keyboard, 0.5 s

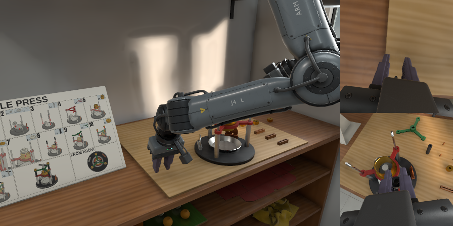R 292 260 894, -67 63 38, 49 0 87, 16. L -30 445 701, -16 93 33, 90 0 44, 27. Base. Camera 505, 0 36 93, 100 1 0

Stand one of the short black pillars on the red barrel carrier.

R> f68 j1 x16
